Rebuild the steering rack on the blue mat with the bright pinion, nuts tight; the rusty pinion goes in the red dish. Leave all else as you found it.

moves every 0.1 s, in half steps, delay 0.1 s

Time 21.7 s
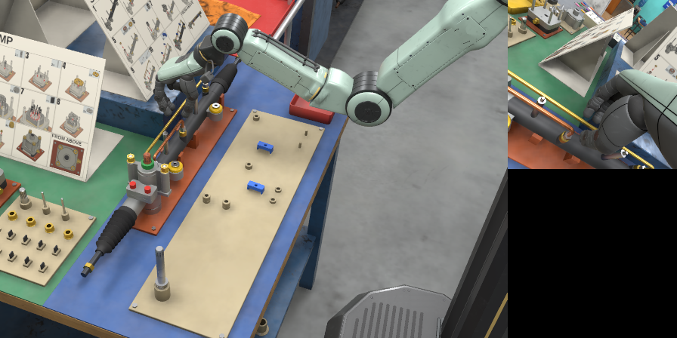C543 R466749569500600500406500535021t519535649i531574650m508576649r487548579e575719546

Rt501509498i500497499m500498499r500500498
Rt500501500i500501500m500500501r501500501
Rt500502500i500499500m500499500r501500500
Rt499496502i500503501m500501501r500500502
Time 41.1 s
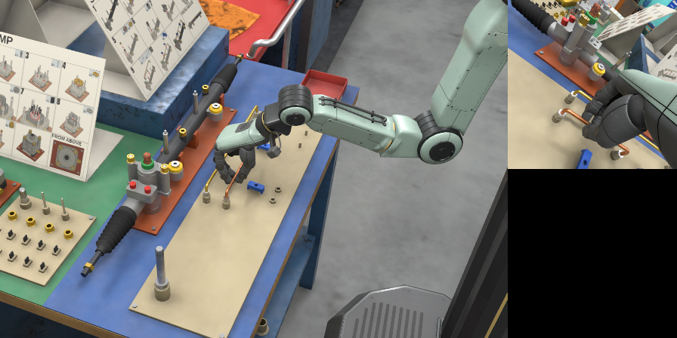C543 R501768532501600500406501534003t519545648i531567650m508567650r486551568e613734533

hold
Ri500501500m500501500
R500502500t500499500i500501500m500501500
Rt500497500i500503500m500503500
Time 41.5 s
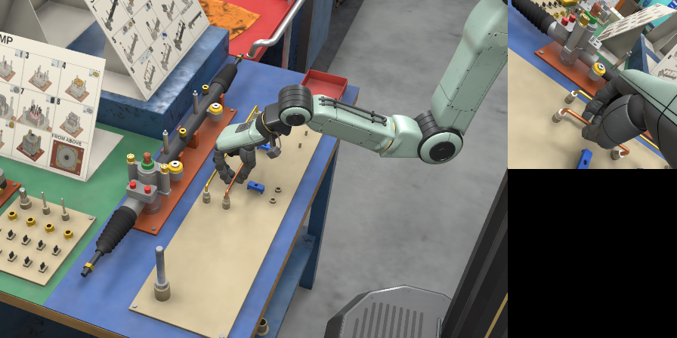C543 R501768532501600500406501534006t519543649i531568650m508568650r486551568e613734533

R500498500t500493500i500507500m500506500r500499503
R500484500t501495500m500506500r500497507
R500468500r500497508
R500466500r500498508
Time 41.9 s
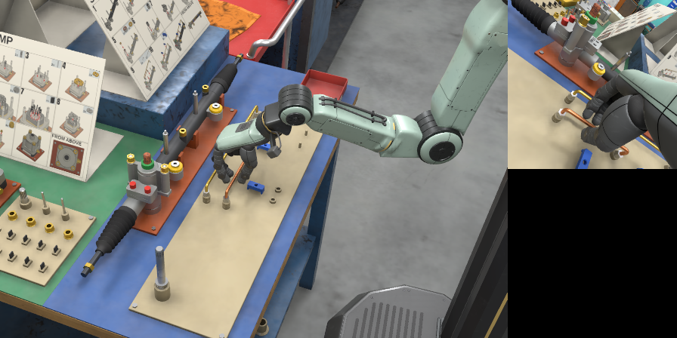C543 R501767532501600500406501534016t519538649i531574650m508573650r486550570e613734533

R500472500r500500505
R500484500r500500503
Rr500500502
hold
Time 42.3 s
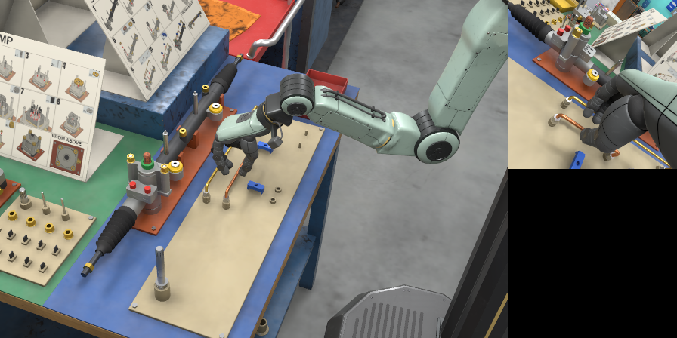C543 R501761532501600500406501534018t520537649i531575651m508575650r486548578e611734533

hold
Rt500499500i500502500m500499499
Rt500488502i499515502m499492493
Rt499471503i496532503m499478472
Rt500458500i493541499m499480454
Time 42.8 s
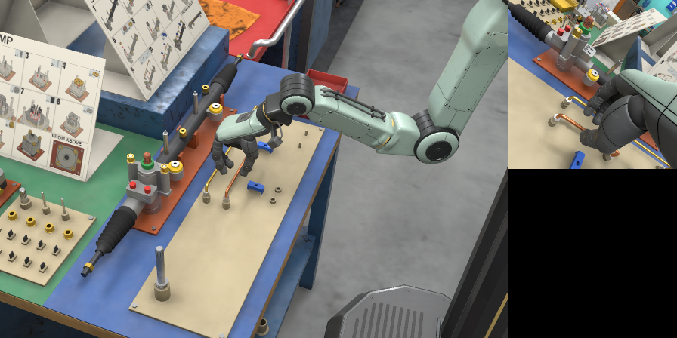C543 R501761532501600500406501534026t519531650i531584652m507569645r486548580e611734533

Rt500461497i493534496m501487454
Ri493519495m501499469
Ri495508497m501500486
hold
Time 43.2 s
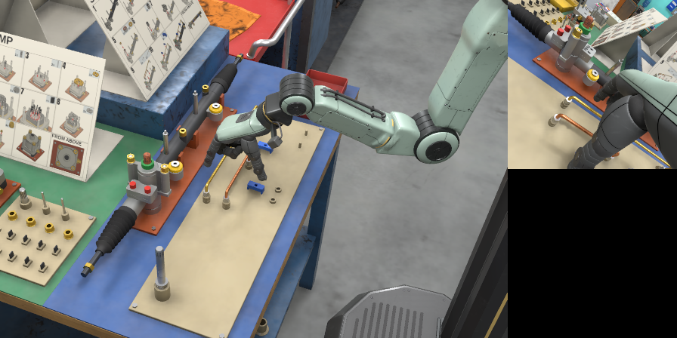C543 R501761532501600500406501534080t519489648i522624649m508552593r486548580e611734533

Rm500500498
hold
hold
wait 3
R486486499500492500500t500507502i499492502
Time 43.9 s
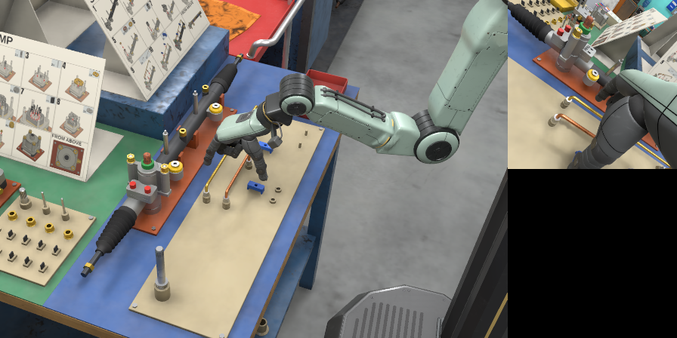C543 R501761532501600500406501534082t519487647i520625648m508552590r486548580e611734533

R472470495500484500500t500511502i499489502
R460458494500480500500t500513501i500486501
R454452492500476500500t500512500i500488500
R450448493500474500500t500509500i500490500
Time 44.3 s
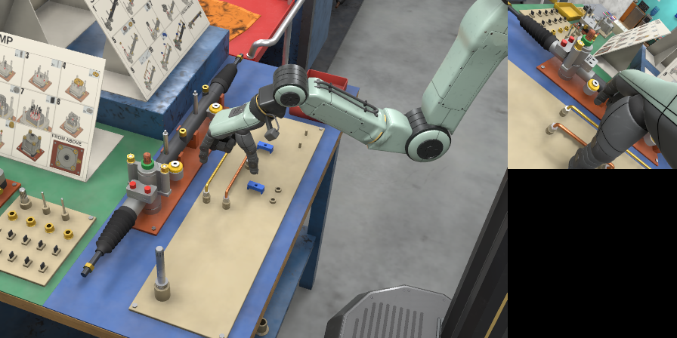C543 R496756531501600500403501525066t519497649i519613650m508552590r486548580e604733533

R452448493500472500500t500509500i500490500
R452448493500472500500t500510500i500490500
R452448493500474502500t500510500i500496500
R452450495498474502500t500508500i500496500
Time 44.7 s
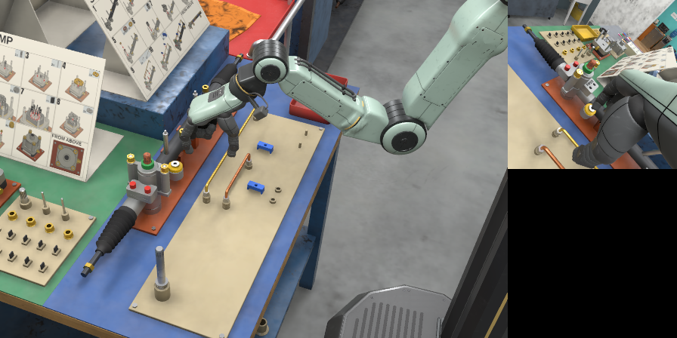C543 R485744529501600501400501504048t519509649i519600650m508552590r486548580e590728534

R450454495498474500500t500503500i500497500
R448458493500472500500t500503500
R448464493500472500500i500496500m500500499r500500499
R447474491498472502500t500500499i500499500r500501500
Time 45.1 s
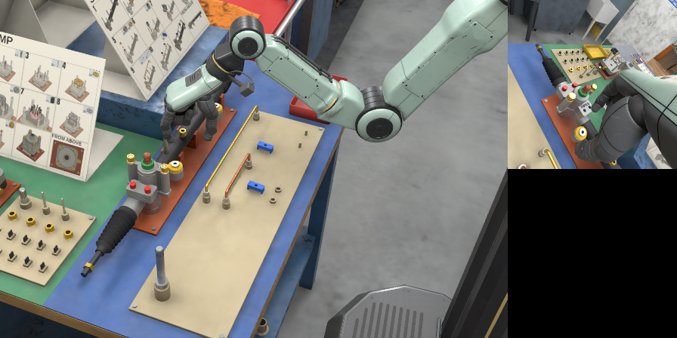C543 R474734528501600501401501483039t519516649i519596650m508552590r486548580e576721536

R447482491498470502500t500501500i500498500
R446488493500470500500i500501500r500500501
R446494493500470500500m500500501
R443498491498470502500
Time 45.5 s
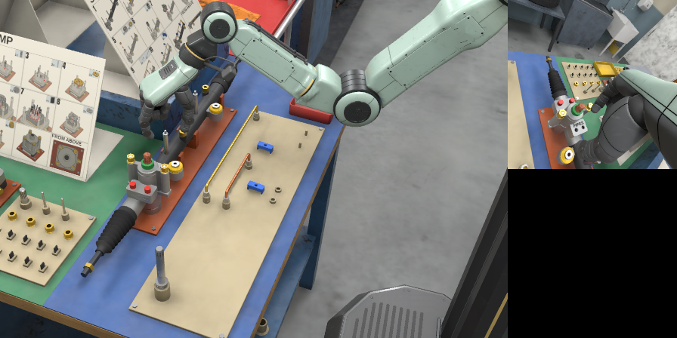C543 R462730526501600501408501461037t519517649i519594650m508552589r486549580e564712538

R445498491498470502500
R452502493498474502500
R462510494498480502500
R478536497500488502500
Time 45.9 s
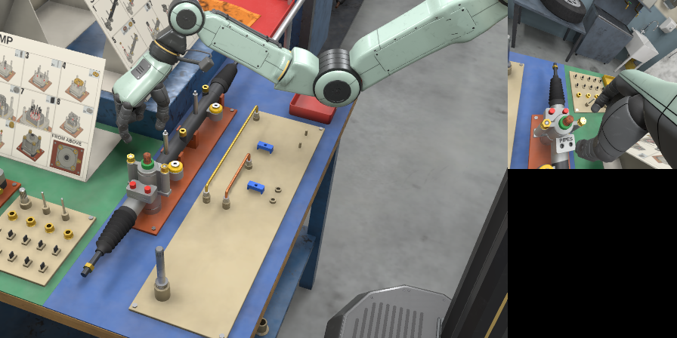C543 R450730525501600500419501442037t519518649i519595650m508552590r486548580e552701540

R492562500
R500568500
R500554500
R500530500
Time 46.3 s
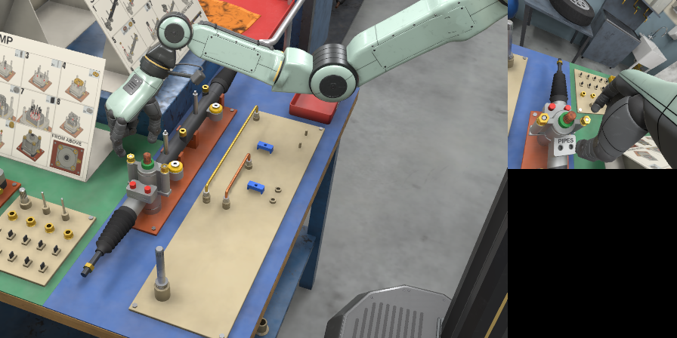C543 R447740524501600500422501437037t519518649i519595650m508552590r486548580e552700541

hold
hold
hold
R510500507500498500500
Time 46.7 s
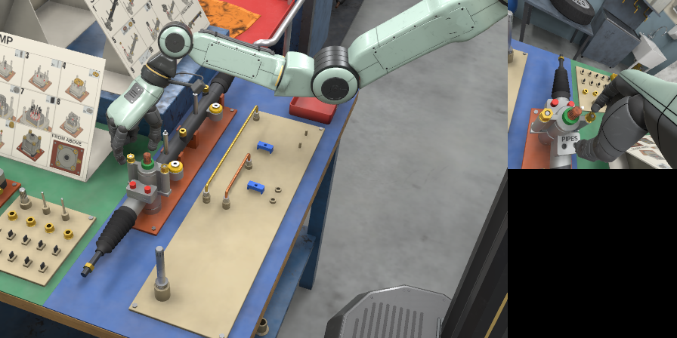C543 R447744524500600500422500437037t519518649i519595650m508552590r486548580e552701541

R517500511
R520498505
R522498497i500496500
R528498499i501493500
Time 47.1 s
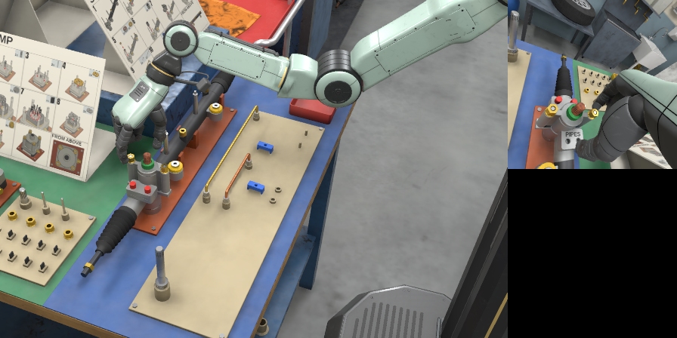C543 R450744525500600500422500437040t519518649i519601650m508552590r486548580e555703541

R529498511i501491500
R519498527i501490500
R504500538i500490499
R482502533i499494499
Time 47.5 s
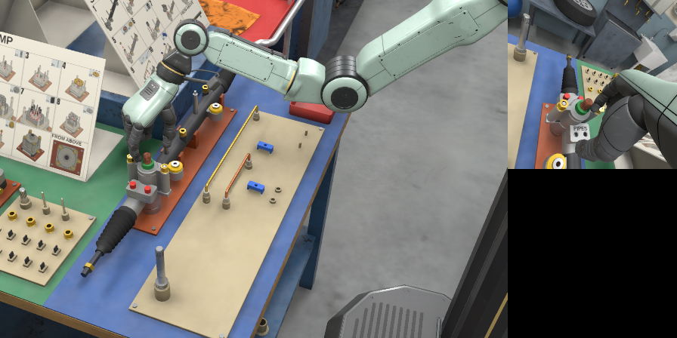C543 R455744527500600500423500436036t520518649i521593650m508552590r486548580e558707542

R467502516i499500500
R468502494i499504501
R477498477
R495498472i500505500
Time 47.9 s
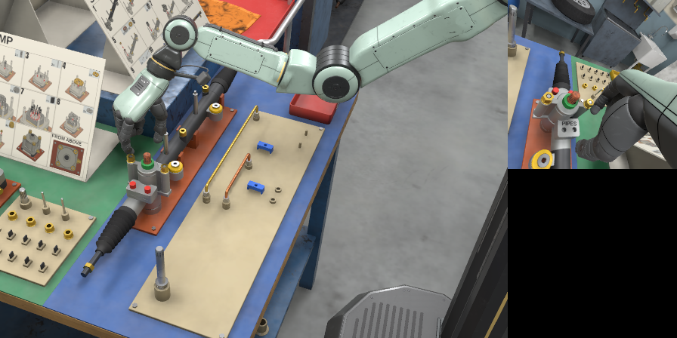C543 R449744530500600500422500437034t519518649i519591650m508552590r486548580e554702544

R509500474
R519500477
R525498481i502498500
R530496492i502495500
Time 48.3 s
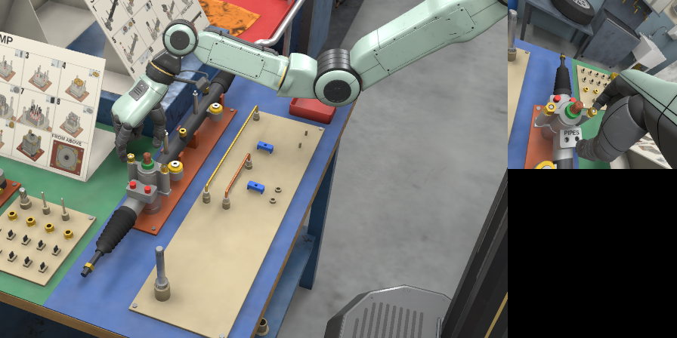C543 R450744526500600500422500437039t519518649i518601650m508552590r486548580e554703542

R532498508i502492500
R521500527i501491500
R506502538i501491500
R482502533i500494500
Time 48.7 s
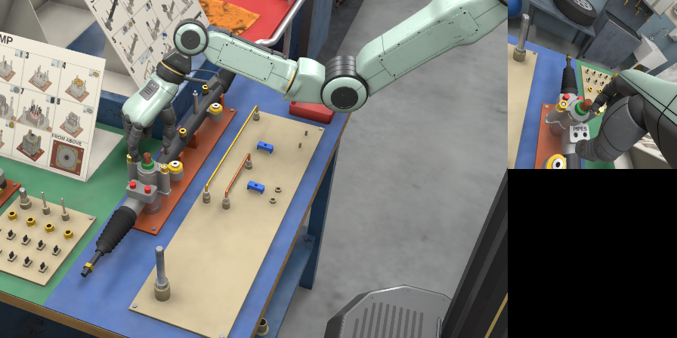C543 R455743527500600500423500436036t520518649i521594650m508552590r486548580e558707542

R465502520i499498500
R470502496i499502500
R479500477i498505500
R495498472
